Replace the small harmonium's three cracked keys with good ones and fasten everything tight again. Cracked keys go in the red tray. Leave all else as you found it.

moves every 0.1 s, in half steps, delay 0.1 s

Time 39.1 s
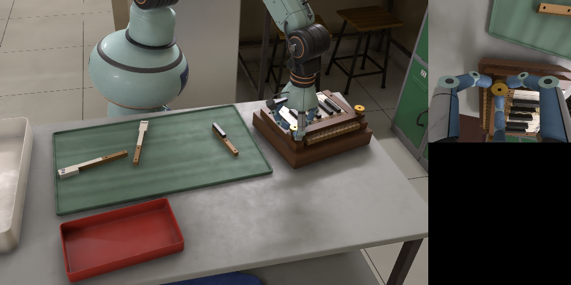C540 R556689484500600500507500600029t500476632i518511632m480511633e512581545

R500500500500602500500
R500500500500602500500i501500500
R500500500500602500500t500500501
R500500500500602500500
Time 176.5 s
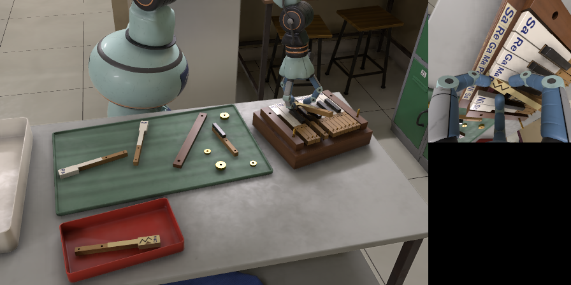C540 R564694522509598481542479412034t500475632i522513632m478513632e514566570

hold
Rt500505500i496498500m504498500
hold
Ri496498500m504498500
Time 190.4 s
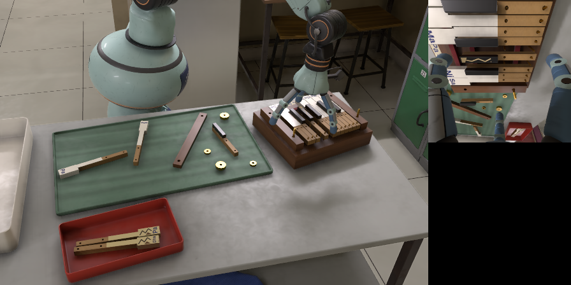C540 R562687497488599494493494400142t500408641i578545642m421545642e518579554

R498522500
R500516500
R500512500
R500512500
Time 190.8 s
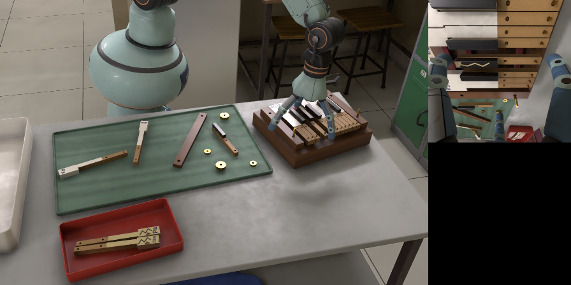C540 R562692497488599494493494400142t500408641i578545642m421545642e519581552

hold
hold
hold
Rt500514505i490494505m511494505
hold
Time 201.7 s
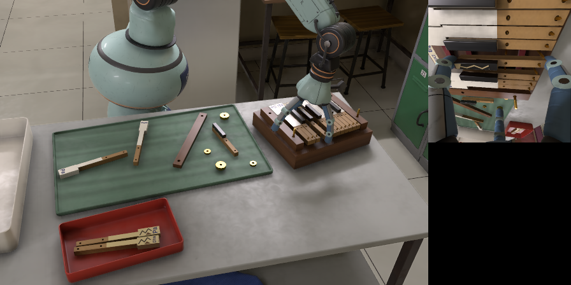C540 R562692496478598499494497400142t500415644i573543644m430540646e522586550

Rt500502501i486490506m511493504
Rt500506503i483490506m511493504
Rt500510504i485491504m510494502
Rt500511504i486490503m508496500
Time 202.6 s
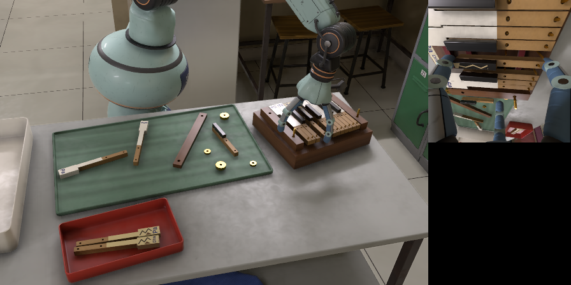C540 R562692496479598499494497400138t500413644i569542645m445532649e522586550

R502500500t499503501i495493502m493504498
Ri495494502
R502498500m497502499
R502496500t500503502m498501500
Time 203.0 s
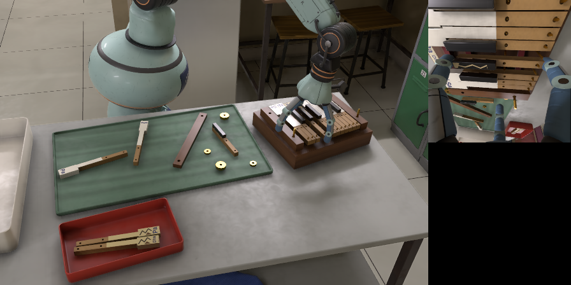C540 R562692496478598499494497400142t500412643i569542645m439536648e522587550

R500494500i496495502m498501500
R500494502
R500492502t499509504i493492503m504497501
R500494500t499512504i488489504m509494502
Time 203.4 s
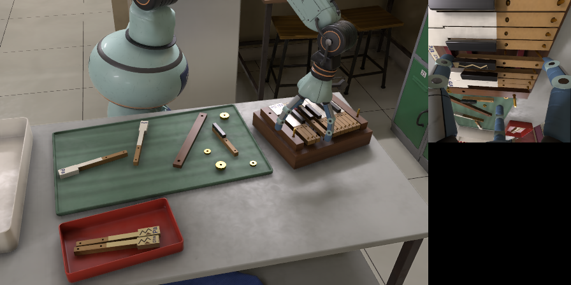C540 R562691496478598499494497400142t500412644i569542645m437536648e522586551

Rt499511504i488488504m509494502
Rt499509503i488487504
Rt499507503i489486504m503499500
Rt499506503i491487504m499501500
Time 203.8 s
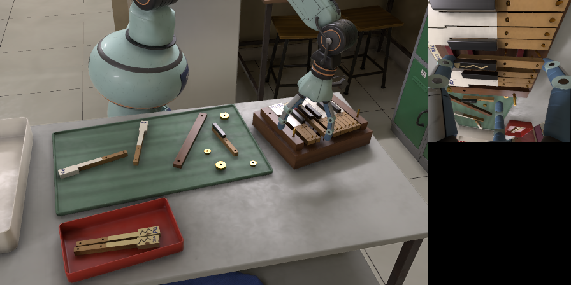C540 R562690496478598499494497400136t500413644i568542645m446531650e522586551

Rt499505502i493489503m496503499
Rt499505502i494491503m494503499
R500496500t499504501i495492502m495503498
R500488500t499505502m496502499
R500482500t499504502i495493502
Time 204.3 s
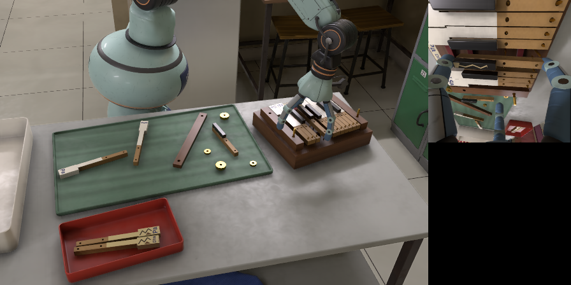C540 R562690496478598499494497400141t500412643i568542645m441534649e522586551

R500480500i496494502m498502500
R500476500m498502499
R500474500t499507503i495492503m502499500
R498472500500502500500t499511504i490489503m507496501
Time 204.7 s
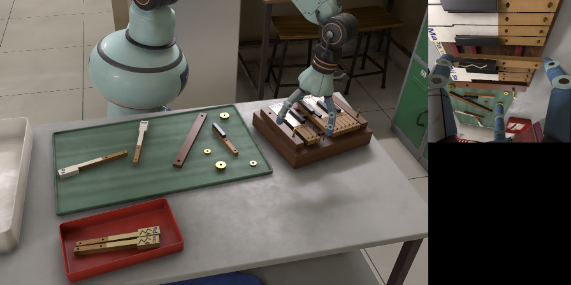C540 R562685496479598498494497400142t500411643i569542645m438536648e520583552

R494468497t499512504i489488504m508495502
R479474489500508498500t499509503m505497501
R459486476498518498500t499506502i492488503m500500501
R440494466496526497500t499505502i494490503m496502499
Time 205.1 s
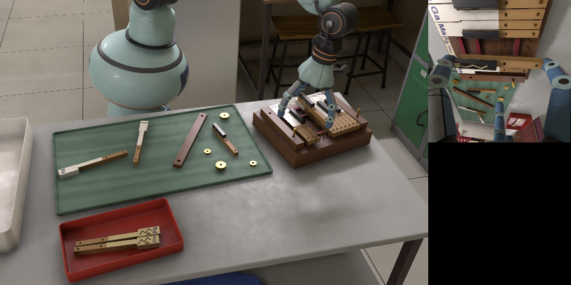C540 R560679495479598499491497400137t500414644i568542645m445532649e518580552

R425498457496532497500t499504502i495491503m495503499
R418500452497534495500t499504502i495493503m495503499
R416500452497534495500t499504502i496494502m495502499
R416504452497536495500t500504502m496502499
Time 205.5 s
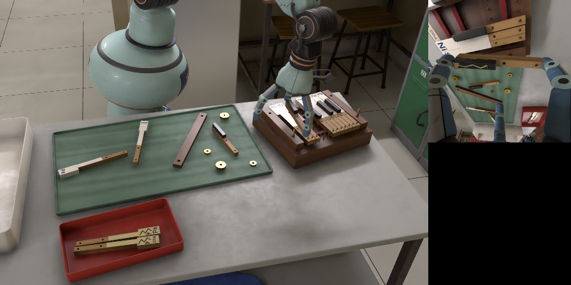C540 R545679486482598501468495405142t500412643i569541645m441534648e510576548

R416510452498536498500t499505502m499500500
R416512452498536498500t499510504i491491503m505497501
R414514452498536498500t499512505i489489504m509495502
R416514452498536498500t499511504i488488504
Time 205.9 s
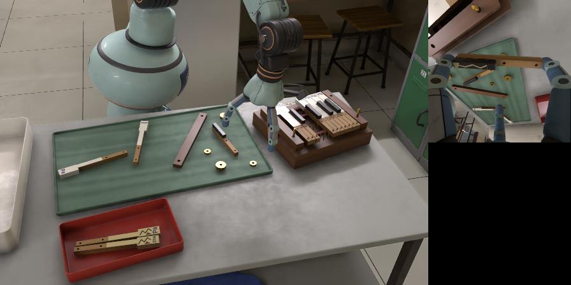C540 R526680476485599504443495418142t500412643i569541645m439535648e502575542

R416516450498536498500t499508503i490487504m504498501
R416516450498536498500t499507503i492487504m500501500
R416514452498536498500t499505502i493488503m497502499
R416514452500534498500t499505502i494491503m495503499
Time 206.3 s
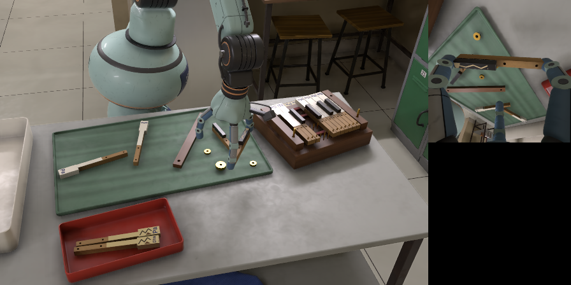C540 R507684465489599507423496437137t500413644i568542645m446531650e493578534

R418516452500534500500t499505502i495492503m495503499
R416516452500536500500t499505502i495493502m496502499
R416516452500536500500t499504502i495494502m496502499
R414516450500536500500t499505502i494492502m499500499
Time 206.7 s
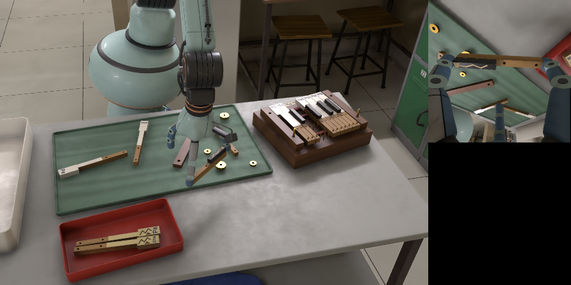C540 R489687455493599510408497460142t500412643i569542645m441534649e484584525

R416514452500536500500t499505502
R416514452500536500500t499511504i491489503m505497501
R416516452500536500500t499508503i493489503
R422516453502534500500t499506503i494491503m501499501
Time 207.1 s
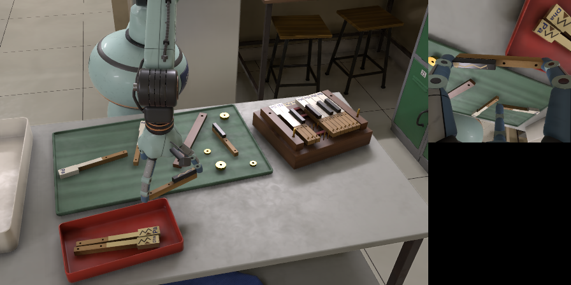C540 R468691443497599512401498490140t500413644i568541645m442534648e469596515

R427514458502530500500t499505502i495492503m498501500
R438512465502526500500t499504502i495493502m496503499
R455508476500520500500t499505502m497502499
R474504484500510502500t499506503i493491503m501500500
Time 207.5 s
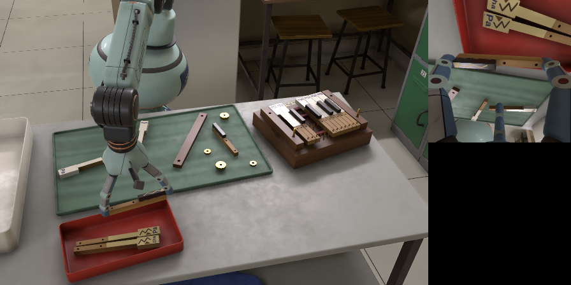C540 R453694435500599515401498513142t500412643i569541645m440534648e460609509

R491502495500504502500t499507503
Rt499507503
Rt499507502i493490503m501499500
Rt499507502m501499500
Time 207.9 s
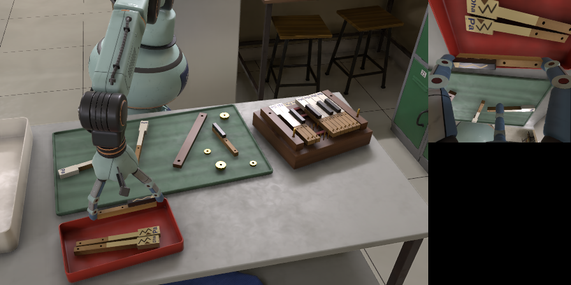C540 R451694433500599515401497516141t500412644i569541645m441534648e459611508

R500500498t498506502
Rt499505503i494492503m499501500
R500500500t499504502i495493502m497502499
Rt499504502i495494502m496502499
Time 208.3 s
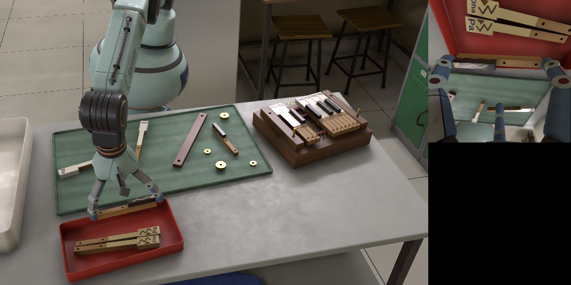C540 R451694433499599515401497516141t500412643i569541645m442534648e459611508

Rt499504502
Rt499504502
R498508498t499505502
R493522495499498504500t499507503i494492503m502499501
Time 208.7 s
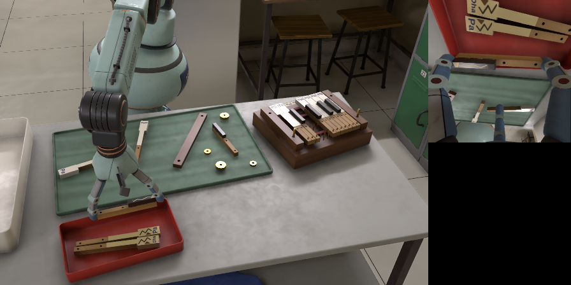C540 R451694433499599515401497516142t500411643i569541645m439535648e459611508

R491534495501498506500t499509503i493491503m504498501
R496540497t499507503
R500536500t499508503i491489503m504498501
R500526500t499506502i492490503m501499500
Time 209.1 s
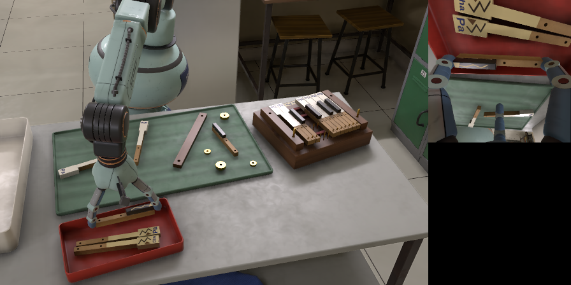C540 R449702432497599515401494515140t500413644i569541645m442534648e459617507

R498518500t499505502i494491503m499500500
R498512500t499504502i495493502m497502499
R500508500t499504502i495494502m496502499
Rt499504502i496495502m496502499
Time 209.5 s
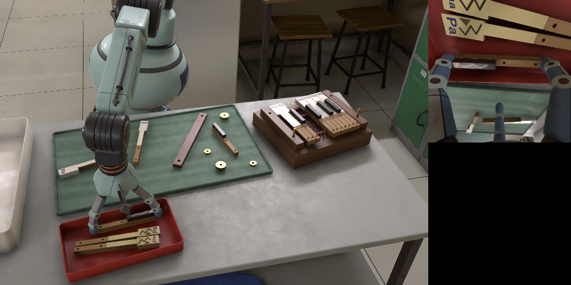C540 R449705432497599515401495515141t500412643i568541645m441534648e459619506

Rm497502499
Rt500504502
Rt499505502m500500501
Rt500502501i498497501m501500500
Rt500499500i499500500
Rt500498499i502501500m498501500
Rt500496498i504502500m495502500
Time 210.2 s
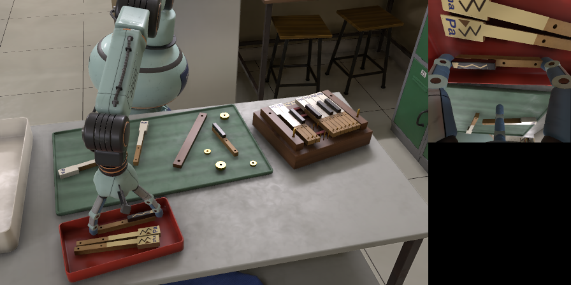C540 R449706432497599515401495515142t500410642i569542645m438536648e459619506

Rt500493495i510505496m486507496
Rt500497497i508503496m487507495
Rt500502501i504501498
Rt500505503
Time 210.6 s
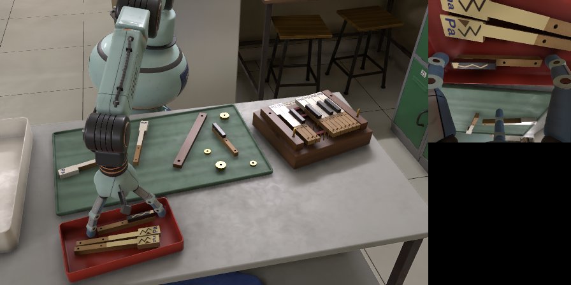C540 R449706432497599515401494515142t500405639i578545642m426542644e459619506

Rt500504503m498502499
Rt500503501
Rt500502501
hold
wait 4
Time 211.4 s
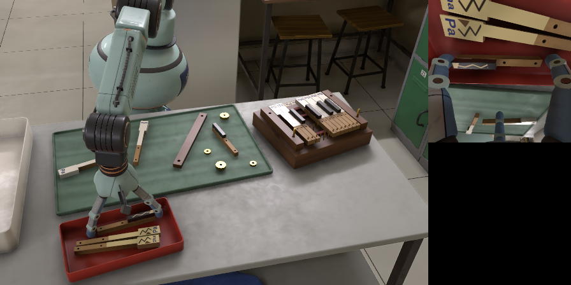C540 R449706432497599515401494515142t500411643i578545642m423545643e459619506

R500496500
R500492500
R500482500
R500472500
R500462500
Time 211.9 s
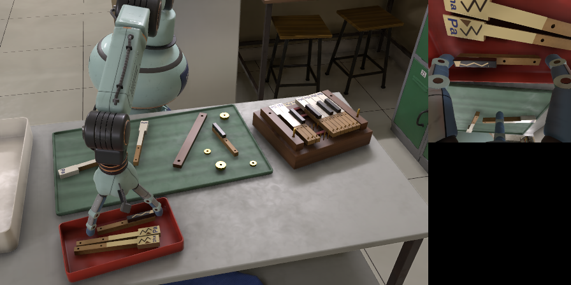C540 R449704432497599515401494515142t500411643i578545642m423545643e459618506

R500458502
R500466500
R500484500
hold
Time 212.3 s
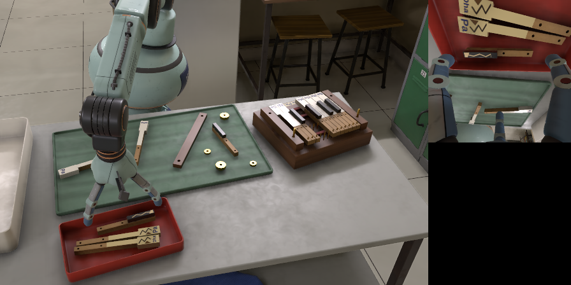C540 R449695432497599515401494515142t500411643i578545642m423545643e459613508

hold
hold
R507500507498488498500t500512504i490494504m511493504
R512500516499476496500
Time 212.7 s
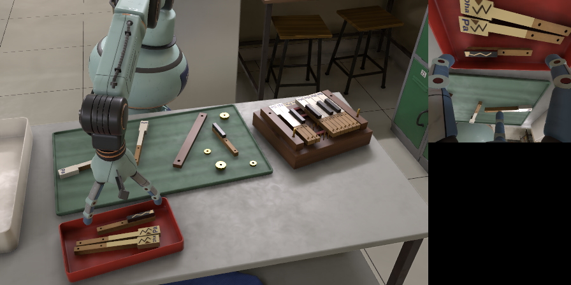C540 R450695433497599514401495511142t500413644i576544643m425544643e459611508

R517498521501470496500m509495503
R519500523501466496500i490494502m510494501
R521500525501464494500t500502500i488493501m511494500
R521498525499464494500t500503500i489493500m511494500
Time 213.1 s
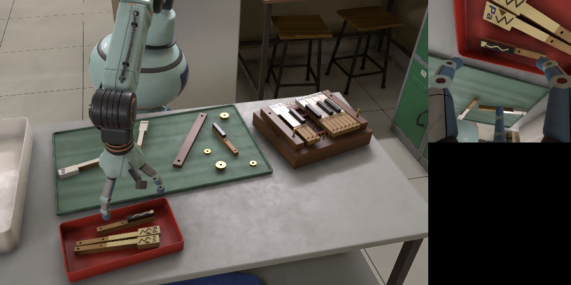C540 R454695438497599514401499486130t500423647i562536647m439535647e463603511

R521500525499464494500t500509500i490494500m510494500
R521500525501464496500t500510500i490494500m511494500
R521500523501462496500t500510500i489494500m511494500
R521500523501464494500t500509500i489494500m511494500
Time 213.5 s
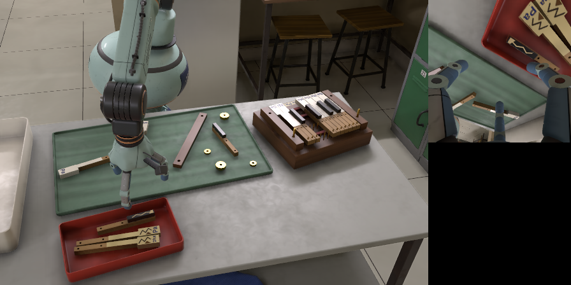C540 R458695443497599512409502459103t500434647i549528647m452528646e466596514

R521500525501464494500t500509500i489494500m511494500
R521500525501464496500t500509500i489494500m510494500
R521498525499464496500t500509500i490494500m510494500
R521498525499464496500t500510500i490494500m510494500
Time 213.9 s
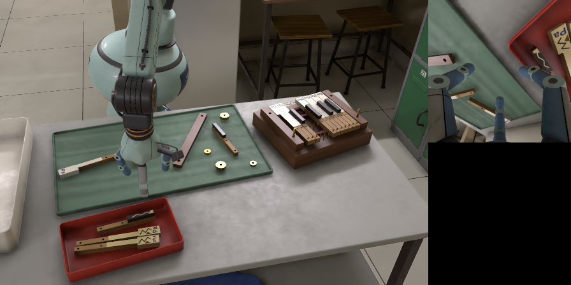C540 R463695448497599512422505438079t500444647i538522647m463522646e469592517

R521500525501464496500t500510500i490494500m510494500
R521500525501462496500t500511500i490494500m510494500
R521500525501462496500t500512500i490494500m510494500
R521500523501464496500t500512500i491495500m504497500
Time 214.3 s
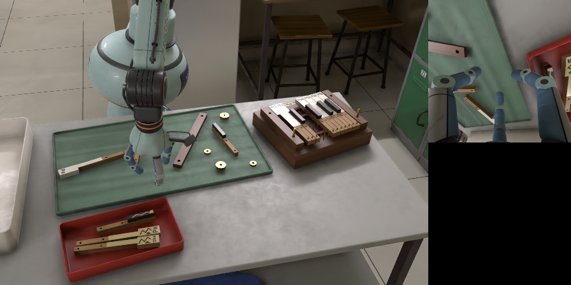C540 R467695453497599510443507418053t500457647i527515647m474515647e472586520

R521500525501464496500t500512500i495497500m504497500
R521500525499464496500t500513500i497498500m503498500
R521500525499464496500t500507500m501500500
R519498523501464496500t500503499i493496498m507496498
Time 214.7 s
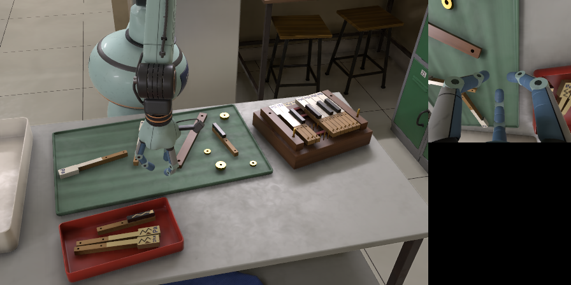C540 R472695459498600509468507406033t500473647i520511647m479511647e475582524

R519500523501464496500t500504500i499500500m501500500
R521500525501464496500t500505498i495497498m505497498
R521500525501464496500t500504500i502501501m498501501
R521500523499464496500
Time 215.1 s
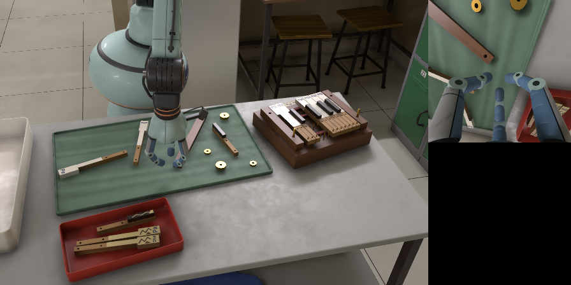C540 R476695464498600508496508400024t500477646i516509646m483510646e477579527

R521500525499464496500t500500501i503502501
R521500525500462498500
R519500525500464498500
R519500525500464498500
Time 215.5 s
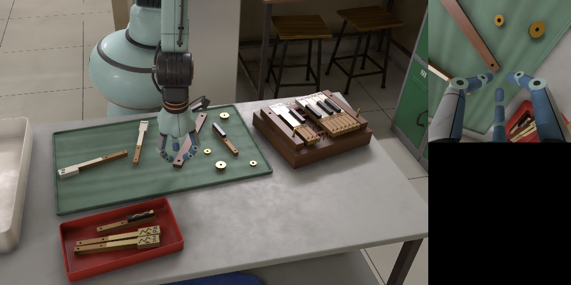C540 R481695470498600507528507404028t500478647i519511647m481511647e481575532

R521500525500464498500
R521500525499462496500
R521500523499462496500
R521500523500464498500
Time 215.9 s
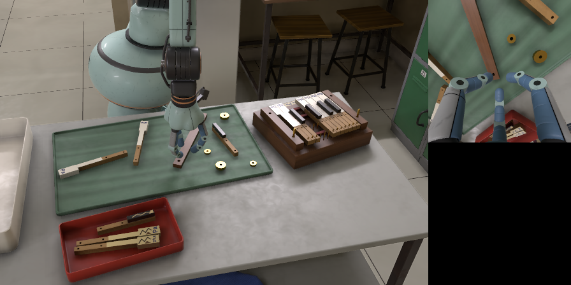C540 R485695475499600506551505414028t500478647i519511647m481511647e482573535

R521500525500464498500
R521500525498464498500
R521500525498464498500
R521500525500464498500
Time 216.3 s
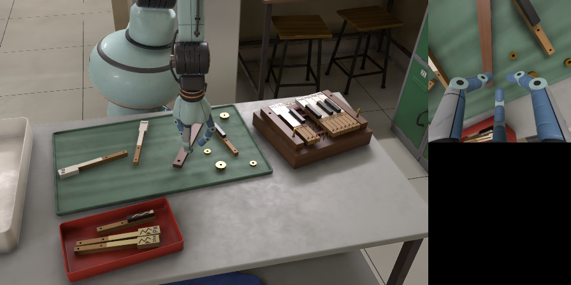C540 R490695480499600504573504432028t500478647i519511647m481511647e485570538

R521500523500464498500
R521500525498462498500
R521500525498462498500
R521500525500464498500
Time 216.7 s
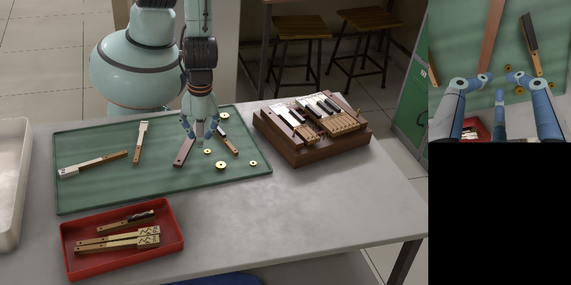C540 R495695486499600503589502455028t500478647i519511647m481511647e487568542

R521500523500464498500
R519500525498464500500
R519500525498464500500
R521500525500464498500
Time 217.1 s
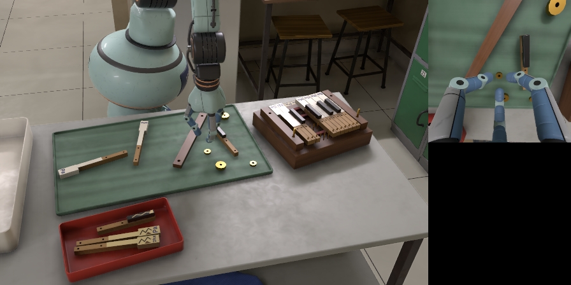C540 R499695491499600502598501482028t500478647i519511647m481511647e490566545

R521500523500464498500
R521500525498462500500
R521498525498462500500
R521500525500462498500
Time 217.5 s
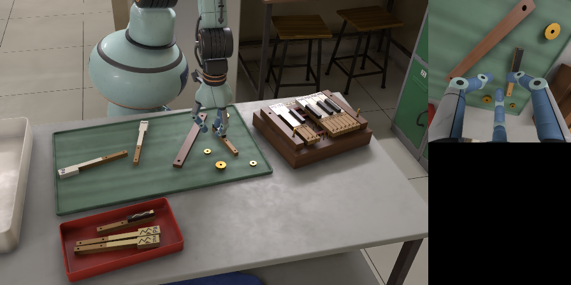C540 R504695497499600501599501510028t500478647i519511647m481511647e492564549

R521500523500464498500
R521500523498464500500
R517500523498468500500
R514500518500476500500
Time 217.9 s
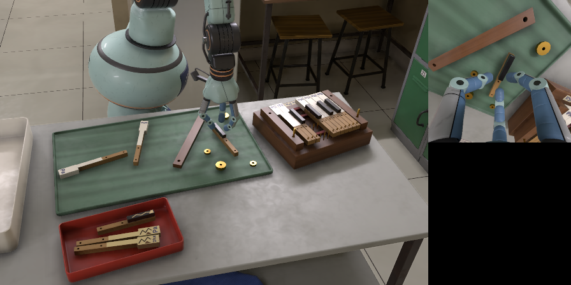C540 R509695503500600500592500540028t500478647i519511647m481511647e494563553

R507500509500486500500
hold
hold
hold
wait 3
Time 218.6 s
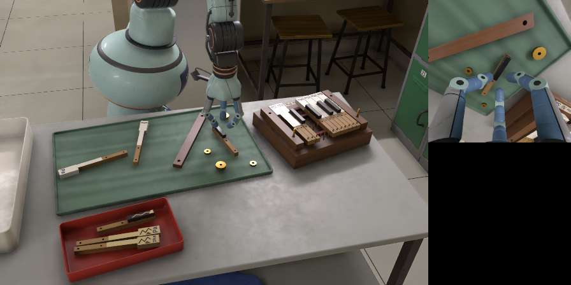C540 R510695504500600500589500545028t500478647i519511647m481511647e494562554

R500516500
R502532500
R502532500
R500524500
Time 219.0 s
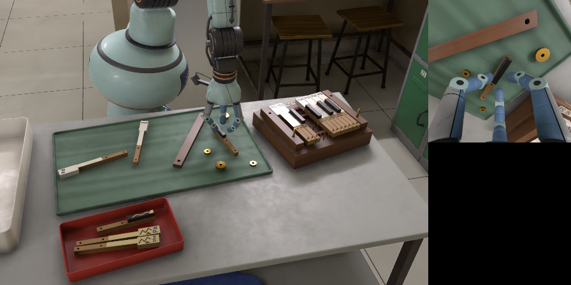C540 R510700504500600500589500546028t500478647i519511647m481511647e496565551

R500518502
R500514500
hold
R500502500
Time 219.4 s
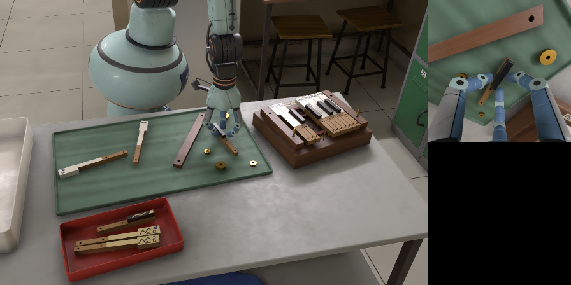C540 R510703504500600500589500545028t500478647i519511647m481511647e497567549

hold
hold
Rt500510500i494497500m506497500
hold
Ri495497500
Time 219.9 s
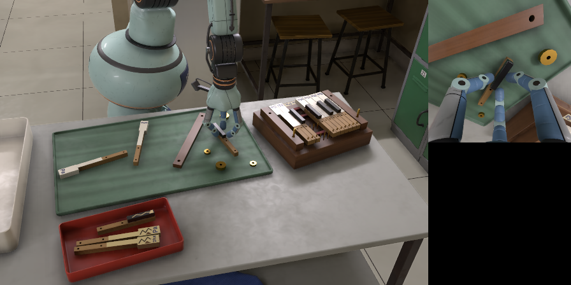C540 R510703504500600500589500545022t500483647i517510647m483510647e497567549

Rt500507499i496497499m504497499
Rt500509498i496495499m505496499
Rt500512497i495493498m506494498
Rt500513495i494492497m506492497
Rt500514493i493490495m506490495
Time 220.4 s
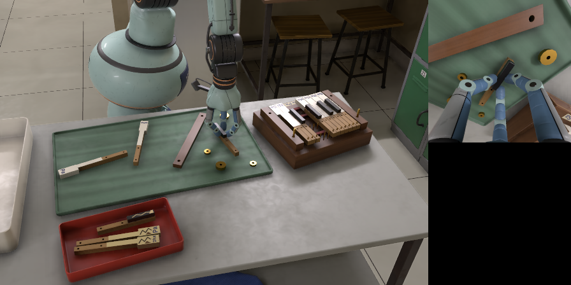C540 R510703504500600500589500545015t500487648i514509648m487510648e497567549

Rt500515491i493488494m506489495
hold
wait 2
R500492500
R500482500
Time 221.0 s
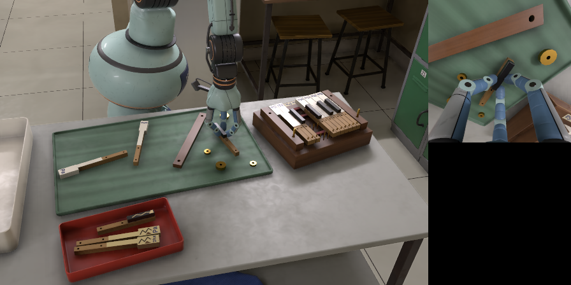C540 R510703504500600500589500545014t500487648i514509647m487509647e497567549

R502472500
R510462499
R532452500502502500500
R554446501
